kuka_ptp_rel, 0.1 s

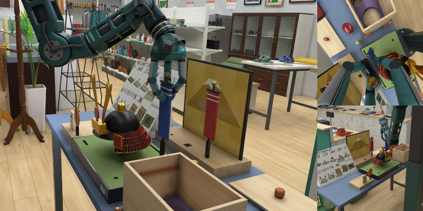R joints 31 13 112 -26 -84 -160, 401 -279 1023, -4 -16 -99, -49 86 -12, 2, tips 0 -6 151, 13 8 152, -6 3 151. Torso joints 813. Base. Camera -27 -951 1208, 49 83 -26, 86 -50 5

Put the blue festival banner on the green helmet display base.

PTP_REL {A1 0.02, A2 -0.19, A3 -0.16, A4 -0.01, A5 0.32, A6 0.14}
GRIP(23.8)
